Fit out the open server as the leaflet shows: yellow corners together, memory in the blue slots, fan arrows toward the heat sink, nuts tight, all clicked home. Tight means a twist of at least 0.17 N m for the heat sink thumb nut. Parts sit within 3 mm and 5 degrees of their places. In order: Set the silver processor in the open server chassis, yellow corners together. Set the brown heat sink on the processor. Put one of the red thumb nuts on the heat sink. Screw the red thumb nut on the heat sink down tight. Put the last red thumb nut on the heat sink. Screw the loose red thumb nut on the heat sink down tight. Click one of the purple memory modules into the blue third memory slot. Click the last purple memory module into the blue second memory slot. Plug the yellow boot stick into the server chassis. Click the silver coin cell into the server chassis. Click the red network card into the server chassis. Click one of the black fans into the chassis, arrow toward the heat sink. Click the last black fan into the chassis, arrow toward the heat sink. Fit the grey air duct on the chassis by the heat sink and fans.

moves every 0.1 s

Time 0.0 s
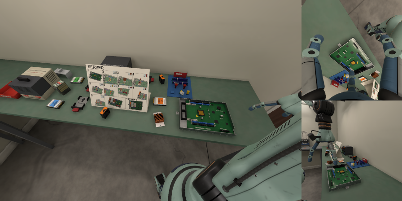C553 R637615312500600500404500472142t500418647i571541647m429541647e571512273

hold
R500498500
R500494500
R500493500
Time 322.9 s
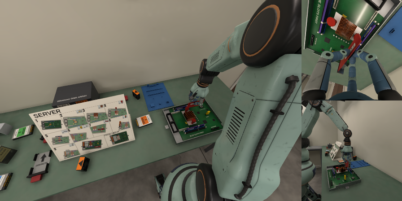C553 R570642354502600498471502596002t500488645i504506645m495506643e555519294

R546498458501500499500
R546498457501500499500
R546500458502500499500
R542511462
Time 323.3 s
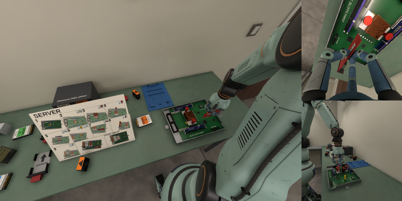C553 R591642336502600502471499596002t500488645i504506645m495506643e561514284

R535523469501499499500
R523529481
R510527492
R502516498
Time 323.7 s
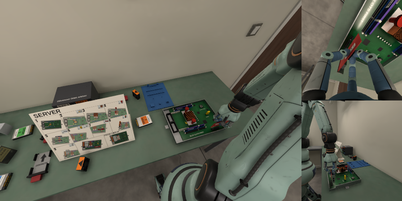C553 R601652327502600503470498595002t500488645i504506645m495506643e568517288

R500505500
hold
hold
R500501500
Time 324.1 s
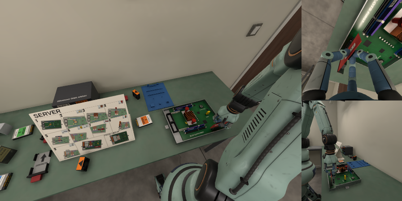C553 R601654327503600503470498596002t500488645i504506645m495506643e569518289

R500503500
R500505500
R500505501
R500505500
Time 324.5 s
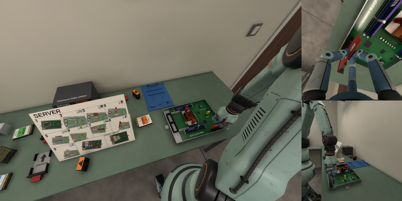C553 R601656327503600503470498595002t500488645i504506645m495506643e570519290

R500504500
R500504500501500500500
R500505500
R500504500
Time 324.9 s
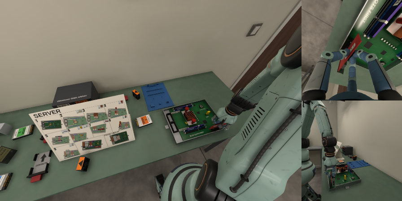C553 R601658327503600503470497595002t500488645i504506645m495506643e571520292

R500503500
R500503500
R500503500
R500502500
